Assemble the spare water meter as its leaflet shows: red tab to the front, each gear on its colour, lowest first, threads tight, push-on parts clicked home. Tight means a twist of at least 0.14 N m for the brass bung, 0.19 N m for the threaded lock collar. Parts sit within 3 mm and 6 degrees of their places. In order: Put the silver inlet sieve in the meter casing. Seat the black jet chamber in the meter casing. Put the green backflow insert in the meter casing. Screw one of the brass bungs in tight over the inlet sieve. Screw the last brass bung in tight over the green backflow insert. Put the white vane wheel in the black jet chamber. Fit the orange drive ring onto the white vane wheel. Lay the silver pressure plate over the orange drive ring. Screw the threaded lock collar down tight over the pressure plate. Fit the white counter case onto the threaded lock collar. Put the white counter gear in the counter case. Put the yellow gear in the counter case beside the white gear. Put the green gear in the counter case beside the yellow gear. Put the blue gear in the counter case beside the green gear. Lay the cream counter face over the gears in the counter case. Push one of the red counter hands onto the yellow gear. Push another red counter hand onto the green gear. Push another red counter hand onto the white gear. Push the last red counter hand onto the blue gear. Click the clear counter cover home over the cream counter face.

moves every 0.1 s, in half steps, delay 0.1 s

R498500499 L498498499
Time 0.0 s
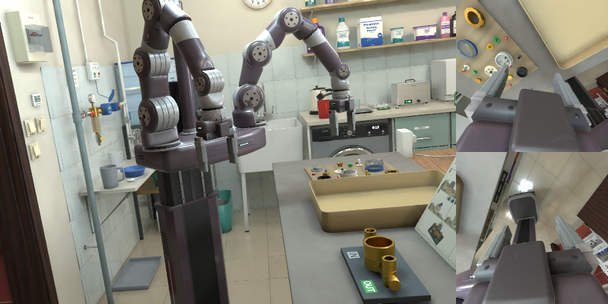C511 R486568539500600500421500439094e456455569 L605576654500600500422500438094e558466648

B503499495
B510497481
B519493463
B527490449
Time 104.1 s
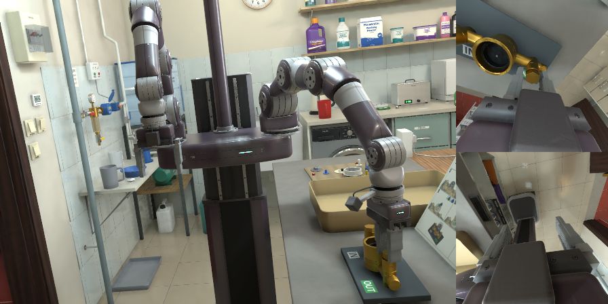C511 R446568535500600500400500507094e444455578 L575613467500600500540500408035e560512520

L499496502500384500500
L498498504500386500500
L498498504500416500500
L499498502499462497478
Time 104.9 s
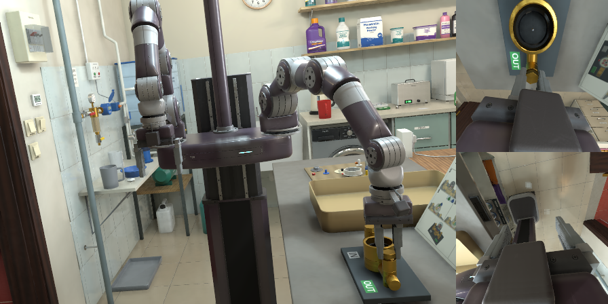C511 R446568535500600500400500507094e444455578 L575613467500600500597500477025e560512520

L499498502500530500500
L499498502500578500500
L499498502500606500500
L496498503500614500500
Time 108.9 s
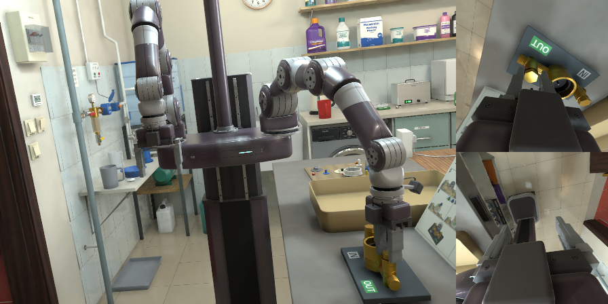C511 R446568535500600500400500507094e444455578 L575613467500600500453500588036e560512520

L499498502500384500500
L499498502500384500500
L499498502500384500500
L499498502500386500500
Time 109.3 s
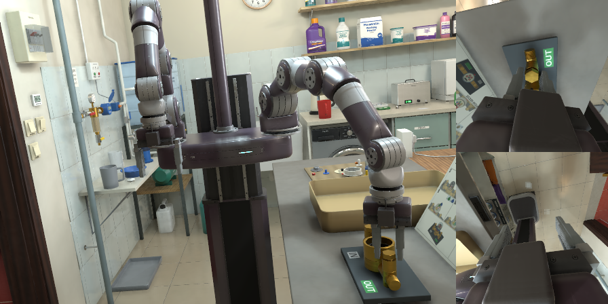C511 R446568535500600500400500507094e444455578 L575613467500600500402500520036e560512520

L498498504500386500500
L498498504500384500500
L499498502500384500500
L499498502500386500500
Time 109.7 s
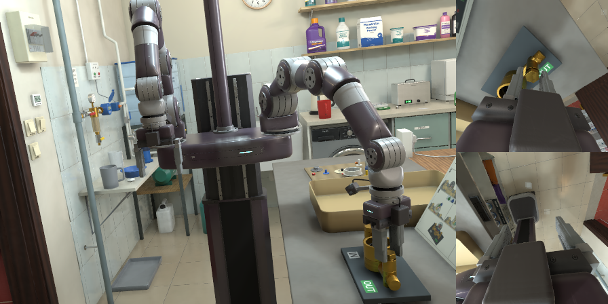C511 R446568535500600500400500507094e444455578 L575614467500600500422500437036e560512520

L499496502499386502500
L497496501499384502500
L499498502500384500500
L499498502500386500500
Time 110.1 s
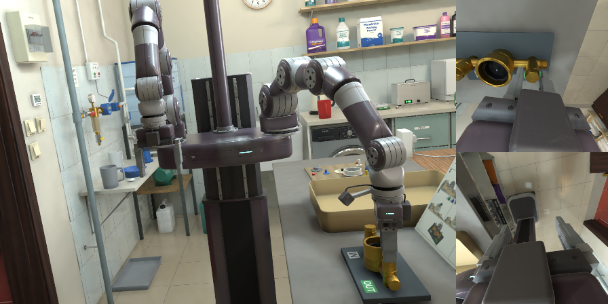C511 R446568535500600500400500507094e444455578 L575613467500600500497500400036e560512520

L499498502500386500500
L498498504500384500500
L498498504500384500500
L499498502500384500500
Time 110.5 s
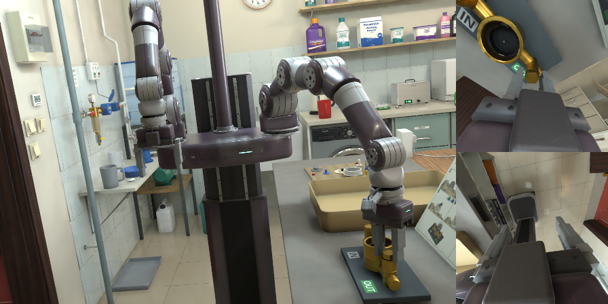C511 R446568535500600500400500507094e444455578 L575613467500600500575500434036e560512520

L499498502500396500500
L499498502500438500500
L499496502500480500478
hold
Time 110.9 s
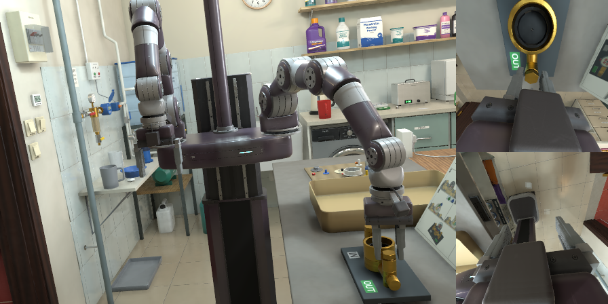C511 R446568535500600500400500507094e444455578 L575613467500600500597500478027e560512520

hold
hold
L499498502500512500500
L499498502500554500500
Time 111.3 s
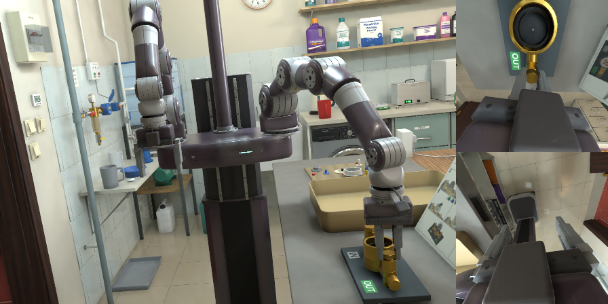C511 R446568535500600500400500507094e444455578 L575613467500600500597500474025e560512520

L499498502500594500500
L498498504500612500500
L496498503498616499500
L496498503500616500500
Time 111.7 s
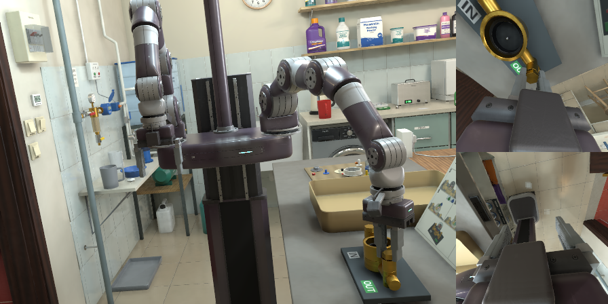C511 R447568535500600500400500507094e444455578 L576613467500600500550500413025e560512520

L496498503500614500500
L495498504498614499500
L495498504498616499500
L497498505500616500500
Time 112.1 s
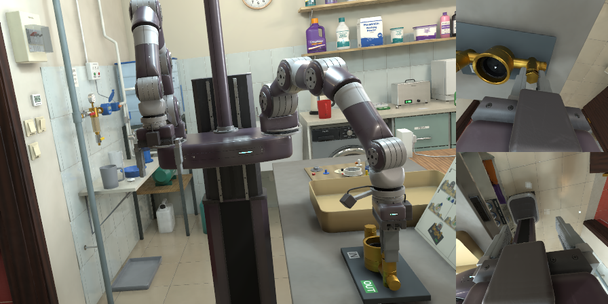C511 R447568535500600500400500507094e444455578 L576614466500600500467500406025e560512520

L496498507499616502500
L496498507500616500500
L496498507500616500500
L496498507500614500500
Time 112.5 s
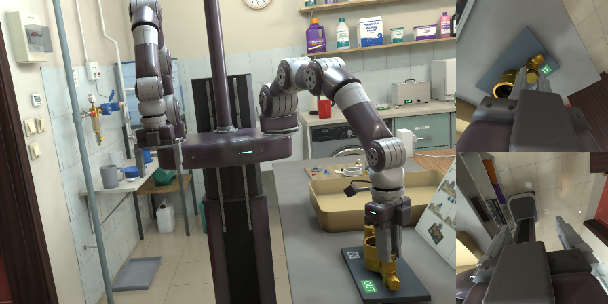C511 R447568535500600500400500507094e444455578 L575614466500600500406500466025e560513520

L498498508500614500500
L498498508500616500500
L498498508500616500500
L500498509500614500500
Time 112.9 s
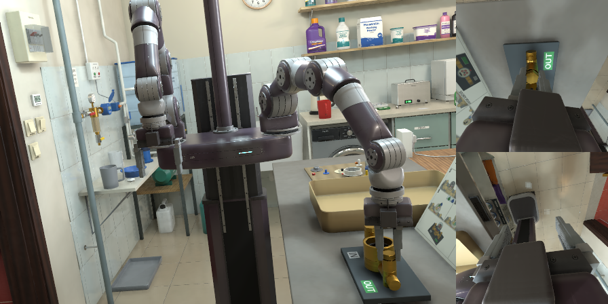C511 R446568535500600500400500507094e444455578 L575614466500600500413500549025e560513520

L501498507500616500500
L501498507500616500500
L501498507500616500500
L501498507500616500500
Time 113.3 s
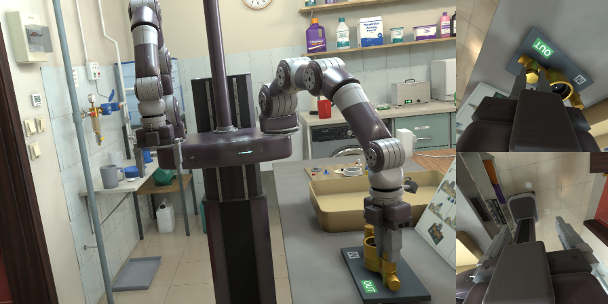C511 R446568535500600500400500507094e444455578 L575614466500600500482500598025e559513520

L502498505500616500500
L502498505500614500500
L502498505500604500500
L503498504500562500500
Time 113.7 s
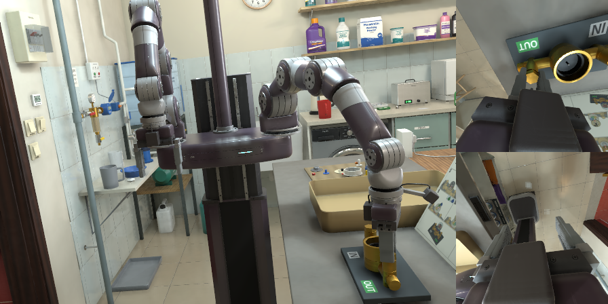C511 R446568535500600500400500507094e444455578 L575614467500600500561500579025e559513520

L503498504500520500500
hold
hold
L501498503500500500511
hold
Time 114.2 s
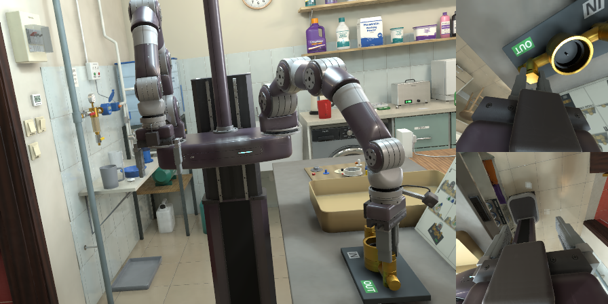C511 R446568535500600500400500507094e444455578 L575614467500600500569500573024e559513520

L501498503
hold
L499496502500490500500
L499496502500452500500
